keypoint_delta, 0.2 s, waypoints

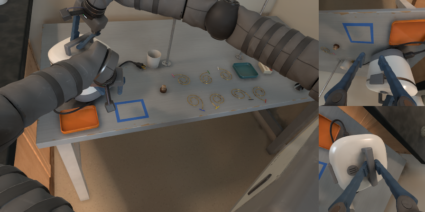R -228 480 681, -44 88 18, -73 -47 50, 13. L -99 564 545, 1 87 50, -99 6 -9, 42. Camera 1473, 9 75 65, 99 -12 0

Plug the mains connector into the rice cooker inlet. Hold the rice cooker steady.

R483496490496494520519506512 L500500499500499501500499501
